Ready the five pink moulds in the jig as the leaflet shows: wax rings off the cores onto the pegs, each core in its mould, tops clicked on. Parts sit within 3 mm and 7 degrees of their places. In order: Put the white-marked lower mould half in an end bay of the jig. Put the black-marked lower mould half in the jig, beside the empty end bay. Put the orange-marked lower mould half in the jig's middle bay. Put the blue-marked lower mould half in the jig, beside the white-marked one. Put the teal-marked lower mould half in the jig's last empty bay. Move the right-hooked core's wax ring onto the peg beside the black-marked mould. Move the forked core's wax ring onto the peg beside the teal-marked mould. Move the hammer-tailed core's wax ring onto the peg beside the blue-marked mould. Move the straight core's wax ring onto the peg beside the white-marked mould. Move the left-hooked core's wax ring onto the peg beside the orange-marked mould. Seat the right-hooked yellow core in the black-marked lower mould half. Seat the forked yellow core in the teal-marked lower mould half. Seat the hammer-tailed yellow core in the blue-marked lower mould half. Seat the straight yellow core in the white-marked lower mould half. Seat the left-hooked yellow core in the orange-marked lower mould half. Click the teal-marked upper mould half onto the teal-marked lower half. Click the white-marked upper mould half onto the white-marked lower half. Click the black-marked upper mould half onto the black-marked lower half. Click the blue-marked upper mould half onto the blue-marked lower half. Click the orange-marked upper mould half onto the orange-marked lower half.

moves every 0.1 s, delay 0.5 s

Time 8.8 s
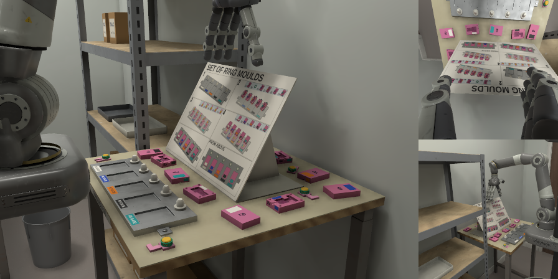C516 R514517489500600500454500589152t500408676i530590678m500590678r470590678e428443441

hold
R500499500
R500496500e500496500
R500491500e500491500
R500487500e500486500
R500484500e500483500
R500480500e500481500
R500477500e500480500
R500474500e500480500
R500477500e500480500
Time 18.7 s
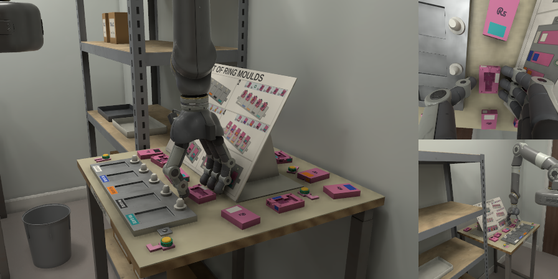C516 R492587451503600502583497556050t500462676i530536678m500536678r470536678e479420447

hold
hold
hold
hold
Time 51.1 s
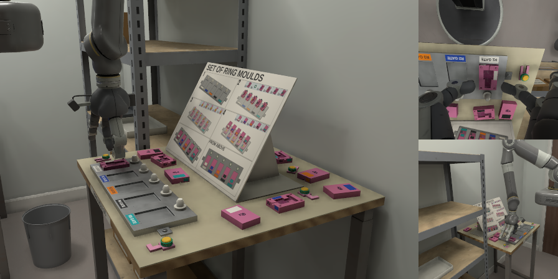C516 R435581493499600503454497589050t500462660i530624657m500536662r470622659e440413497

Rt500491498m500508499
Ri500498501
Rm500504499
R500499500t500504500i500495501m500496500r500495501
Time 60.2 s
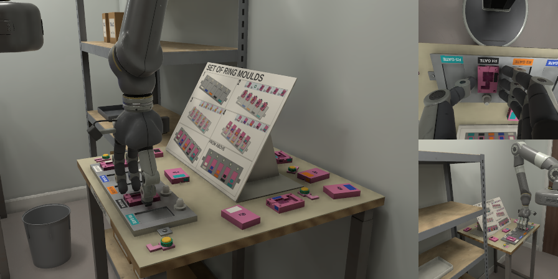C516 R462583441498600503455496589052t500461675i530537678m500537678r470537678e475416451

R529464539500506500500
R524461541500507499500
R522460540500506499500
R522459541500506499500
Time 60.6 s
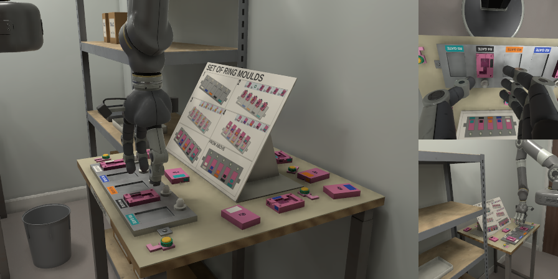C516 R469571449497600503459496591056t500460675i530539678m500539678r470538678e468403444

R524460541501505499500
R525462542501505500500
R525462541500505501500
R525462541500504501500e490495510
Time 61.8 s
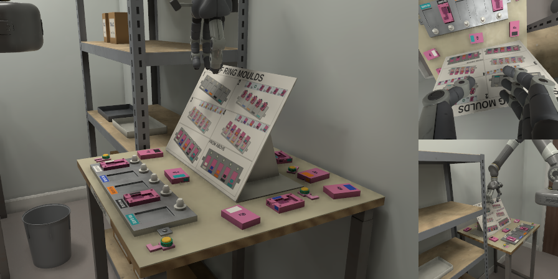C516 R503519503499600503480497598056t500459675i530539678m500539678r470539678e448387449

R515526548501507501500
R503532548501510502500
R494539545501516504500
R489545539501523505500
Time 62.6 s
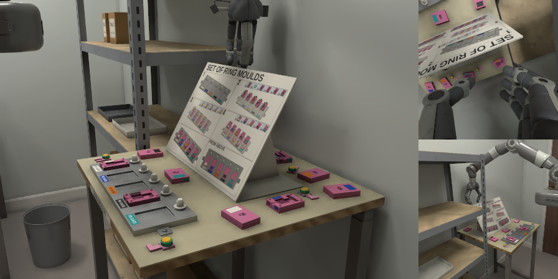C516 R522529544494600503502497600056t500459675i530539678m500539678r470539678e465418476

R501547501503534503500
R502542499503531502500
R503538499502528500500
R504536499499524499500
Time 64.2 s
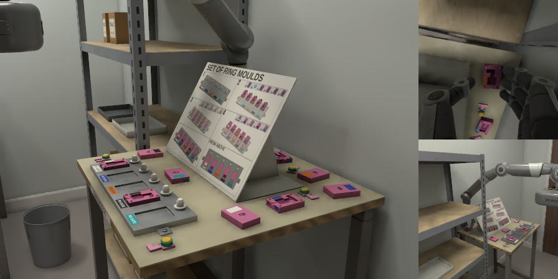C516 R521582557502600502582497557056t500459675i530539678m500539678r470539678e462458497

R505503502500502500500t500501500i500499500m500499500r500499500
R508506504500504500500t500506499i500496499m500496499r500497499
R506510503t500502500i500498500m500498500r500499500
R502511501t500507499i500496499m500496499r500496499
R500509499t500498501i500500501m500500501r500500501
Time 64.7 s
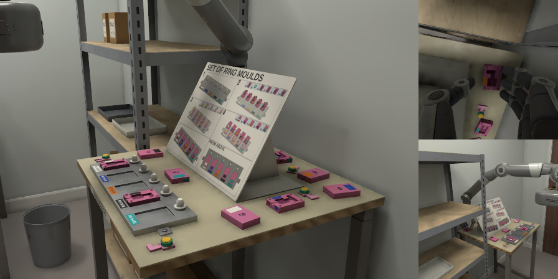C516 R521582557503600502582496557056t500459675i530539678m500539678r470539678e462457497

R500506500t500498501i500501500m500501500
R500503500
hold
hold
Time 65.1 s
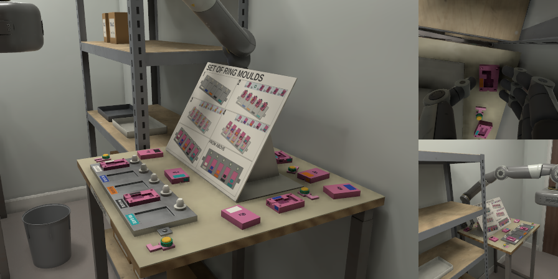C516 R524586558503600502584497554051t500462675i530537678m500537678r470537678e462465497

Rt500505500i500495500m500495500r500494500
hold
Rr500494500
Rt500505500i500495500m500495500r500494500
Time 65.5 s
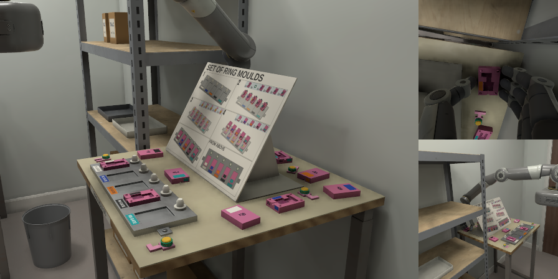C516 R524588558503600502584496554052t500462676i530537678m500537678r470537678e463466497

Rt500499500i500495500m500495500r500499499
Rt500499500i500501500m500499500
Rt500506499i500499500m500499500r500496499
R500501500t500513497i500496499m500497499r500493499
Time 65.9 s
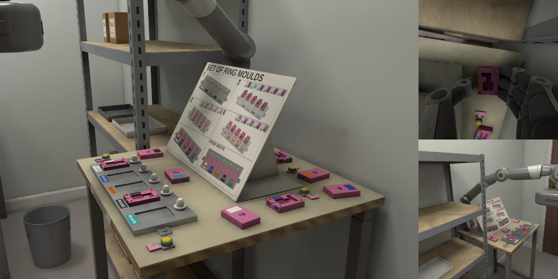C516 R524588558503600502584497554044t500465676i530533678m500533678r470532678e463466497

Rt500517495i500492498m500494498r500491498
Rt500515496m500493498
R500496500t500515496i500492498r500491498
R501487499500501500500
R502476493500507500500
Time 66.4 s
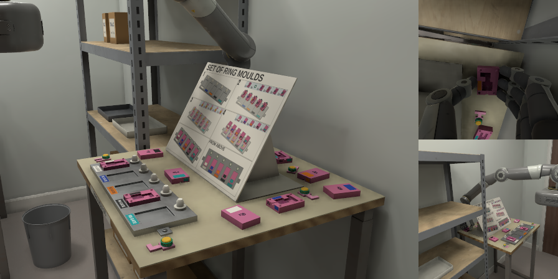C516 R524588558503600502584497554043t500465676i530532678m500531678r470531678e463466497

R503469485501515501500t500514496
R504464479501522501500
R505461475501527501500
R504456477501530501500
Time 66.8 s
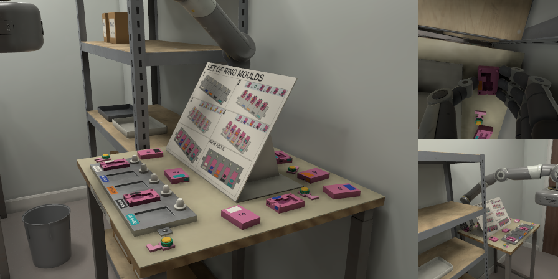C516 R524587558503600502584496554040t500467675i530531678m500531678r470530678e463464497

R504450480501531501500
R503445484500530500500
R501441488499528500500
R498439490499524500500
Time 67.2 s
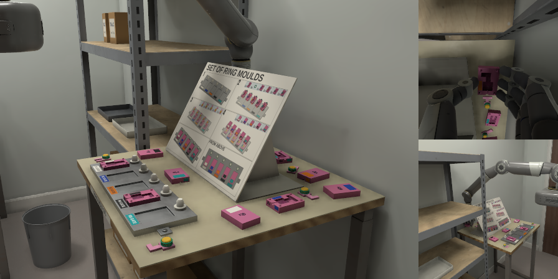C516 R525573551503600503595496530040t500467675i530531678m500531678r470530678e463444494

R497439487499520500500
R492442483498515500500
R487445477498511501500
R480456472498508501500
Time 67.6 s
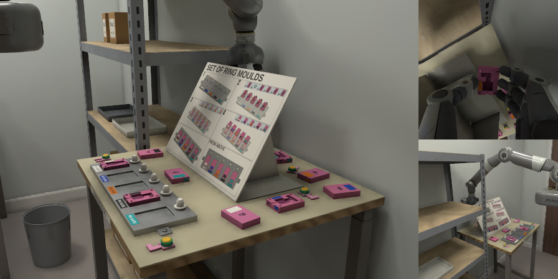C516 R527550542505600503599496484040t500467675i530531678m500531678r470530678e456424491

R474470466498507502500
R467486463498507502500
R460501460499509502500
R457515459499510502500
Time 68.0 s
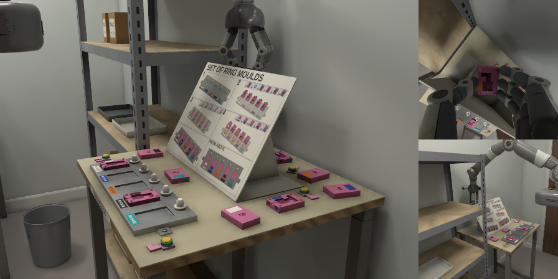C516 R524524536506600501590495457040t500467675i530531678m500531678r470530678e446406486

R459525459498510501500
R462533461498510501500
R465538463499510501500
R468540464500509501500
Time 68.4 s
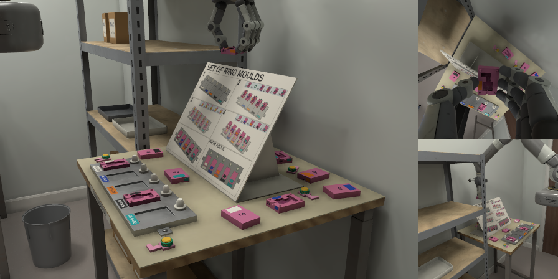C516 R511513520505600499584496446040t500467675i530531678m500531678r470530678e434391476

R469541464500508501500
R469542464500508500500
R468542465500509500500
R469543465499509500500
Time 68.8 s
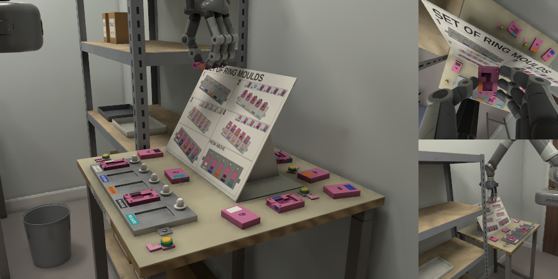C516 R493526502503600498574496433040t500467675i530531678m500531678r470530678e429386473

R471544465499509501500
R470544465499509502500
R469542465499509501500
R468538466500508500500
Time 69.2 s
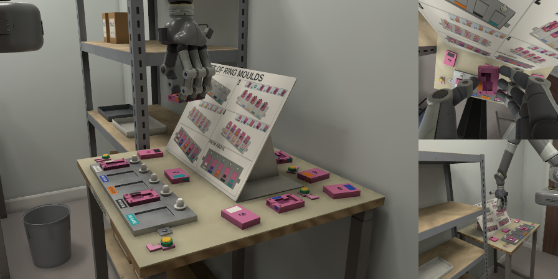C516 R479544486502600498565497424040t500467675i530531678m500531678r470530678e435389473

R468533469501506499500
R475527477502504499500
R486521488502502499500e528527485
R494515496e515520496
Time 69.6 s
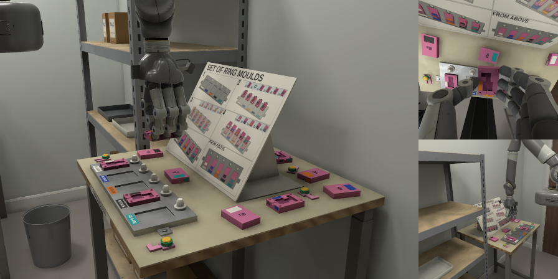C516 R465564471500600495554496416040t500467675i530531678m500531678r470530678e452399471

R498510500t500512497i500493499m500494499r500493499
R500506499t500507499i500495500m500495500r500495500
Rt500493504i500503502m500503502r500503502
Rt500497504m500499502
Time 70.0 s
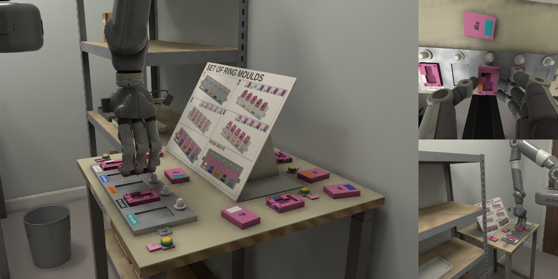C516 R453578459501600497546496411040t500467675i530531678m500531678r470530678e470413461

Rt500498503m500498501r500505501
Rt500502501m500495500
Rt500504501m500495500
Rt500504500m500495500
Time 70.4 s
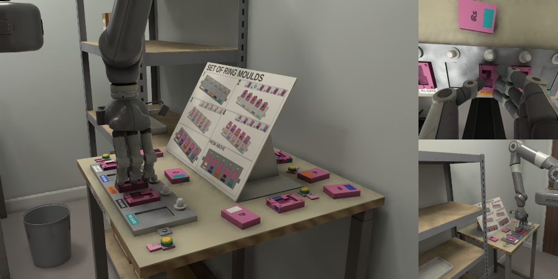C516 R453582459501600497546497411017t500482672i530522677m500523677r470520677e472417461

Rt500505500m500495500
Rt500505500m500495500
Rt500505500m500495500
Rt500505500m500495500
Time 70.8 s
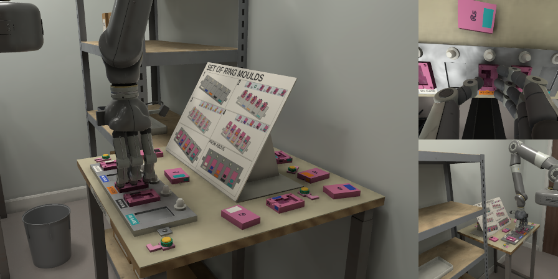C516 R453582459501600497546497411019t500479676i530527678m500521678r470525678e472417461

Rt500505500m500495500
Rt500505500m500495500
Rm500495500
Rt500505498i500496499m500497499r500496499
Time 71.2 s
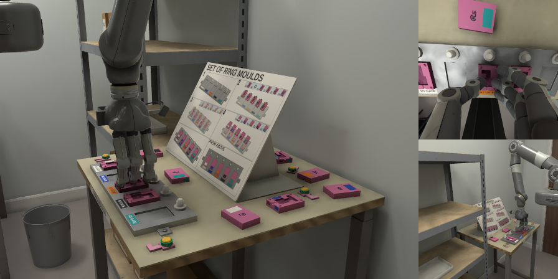C516 R453582459501600497546497411008t500484676i530527678m500515678r470525678e472417461

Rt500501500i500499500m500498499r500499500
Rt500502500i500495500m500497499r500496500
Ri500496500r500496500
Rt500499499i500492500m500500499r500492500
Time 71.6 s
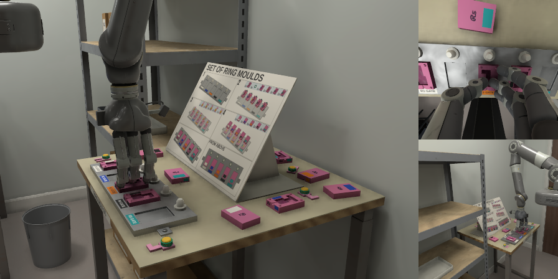C516 R453582459501600497546497411000t500489676i530527678m500510679r470525678e472417461

R500495500t500486499i500501500m500511499r500501500
R501486500t500477499i500511500m500514499r500511500
R507482499500505500500t500472500i500520500m500520500r500521500
R517483497500513501500t500470500i500524500m500523501r500524500
R525485492500523500500t500470500i500526500m500531501r500527500
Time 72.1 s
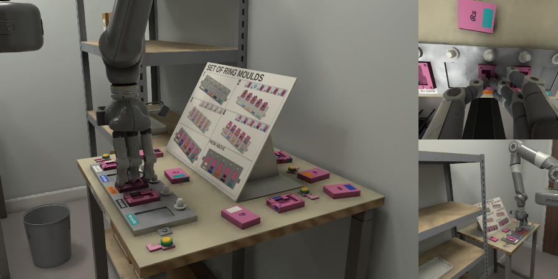C516 R453582459501600497546497411000t500489676i530521678m500510679r470520678e472417461

R529486487502532497500t500470500i500527500m500534500r500527500
R527486485504538495500
R525485484504540493500m500514499
R523486485505540493500
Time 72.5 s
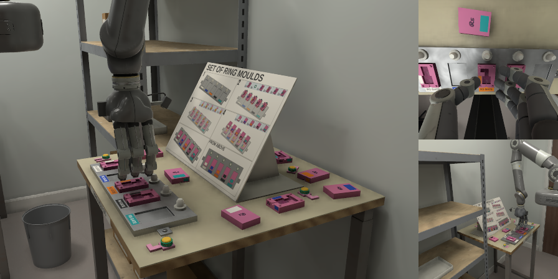C516 R456575458501600497537497407044t500463676i530537678m500530678r470537678e468408458

R522487486506539493500
R522486486507538492500r500501500
R521486486508537492500
R521487486509537493500
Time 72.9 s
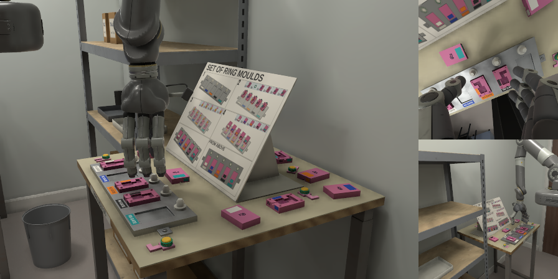C516 R468569452507600499483501402104t500435676i530563678m500563678r470563678e467402443

R521488487510537493500
R522488486511537493500
R522489485511537494500
R525490485511537495500
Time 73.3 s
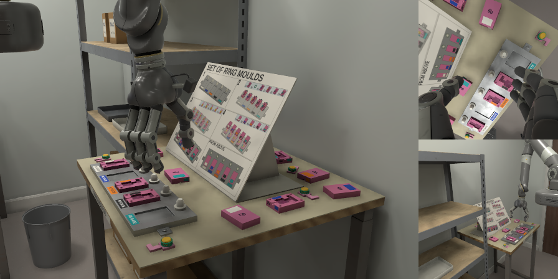C516 R478563445519598502431515429107t500433676i530564678m500564678r470564678e465398422

R528492485512537496500
R532496483512535499500
R536500482510531501500
R531502486507522503500
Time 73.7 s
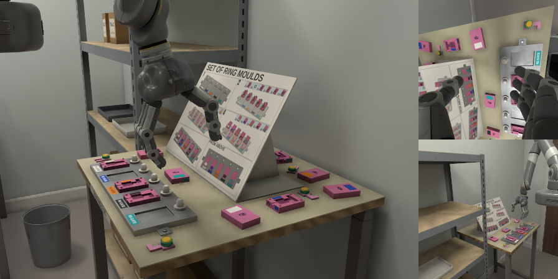C516 R488557439530595503406530483107t500433676i530564678m500564678r470564678e461398404

R520503492503511503500
R513503496501505502500
R510503496501504502500
R510504496501503503500
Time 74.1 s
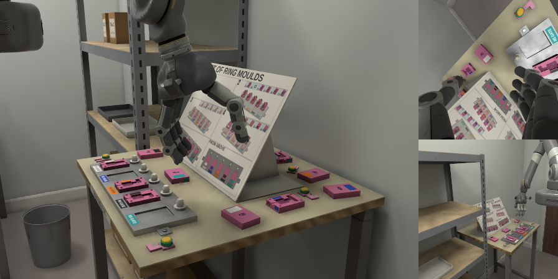C516 R502555431533594502413530539107t500433676i530564678m500564678r470564678e459400395

R511504496500503503500
R511504497500503503500
R512503497501504503500
R512502496501504503500
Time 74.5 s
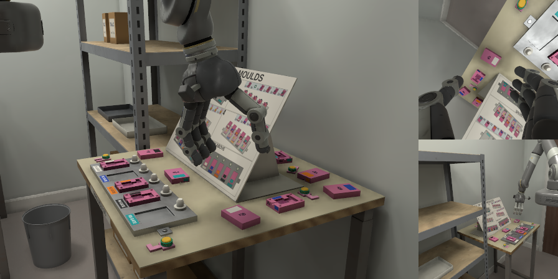C516 R509557429529596502417524551107t500433676i530564678m500564678r470564678e461400400

R513504496500503503500
R517508495500504505500
R521510494501505507500
R522510494502504507500
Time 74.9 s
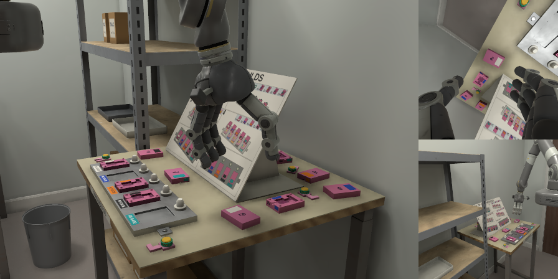C516 R514559427524597502419519556107t500433676i530564678m500564678r470564678e465400409

R522510495502504507500
R523511497501506507500
R530516503501511509500
R534521511501517509500
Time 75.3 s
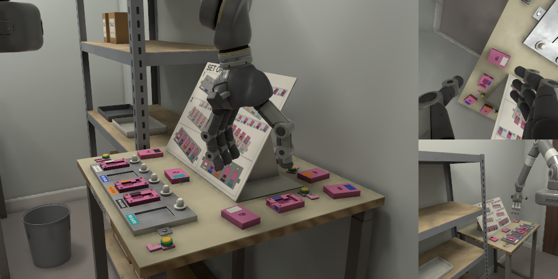C516 R522562425517599501422513561107t500433676i530564678m500564678r470564678e468408399

R529524521501521507500
R521524525500521504500e520533519
R511522519500515501500e513527510
R504518508500507499500e507517505
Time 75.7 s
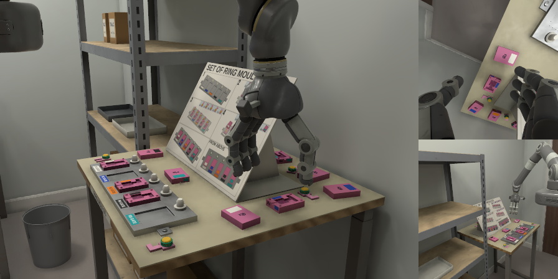C516 R533567424505600502428502569108t500433676i530564678m500564678r470564678e474423391

R501512502e503509502
R500507501e501504501
R500503501500500499500e500501500
hold
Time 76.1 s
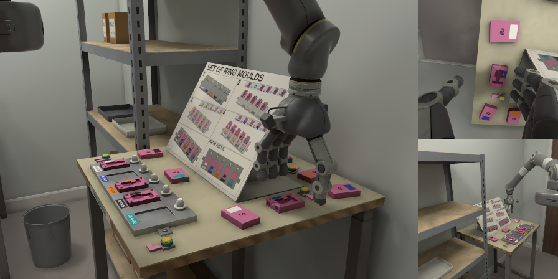C516 R542578433497600503450495587108t500433676i530564678m500564678r470564678e483439398

hold
hold
R499504500500501500500
R498508499500502500500
